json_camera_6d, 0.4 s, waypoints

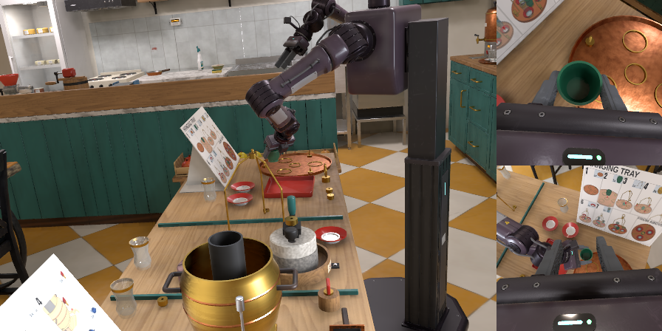R 127 -388 1843, -60 80 1, -33 -26 91, 48. L 99 -47 1948, -25 51 82, 89 -22 40, 55. Base. Camera 651, -10 -95 -30
{"right": {"position": [0.127, -0.388, 1.843], "rotation": [-0.729, -0.540, -0.421, -0.335, -0.256, 0.907], "gripper": 0.048}, "left": {"position": [0.099, -0.047, 1.948], "rotation": [-0.388, -0.830, 0.401, 0.888, -0.221, 0.403], "gripper": 0.055}, "base": [0.000, 0.000, 0.000]}

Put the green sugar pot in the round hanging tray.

{"right": {"position": [0.128, -0.389, 1.844], "rotation": [-0.729, -0.539, -0.422, -0.335, -0.256, 0.907], "gripper": 0.048}, "left": {"position": [0.189, -0.059, 2.027], "rotation": [-0.356, -0.840, 0.410, 0.908, -0.207, 0.363], "gripper": 0.046}, "base": [0.000, 0.000, 0.000]}
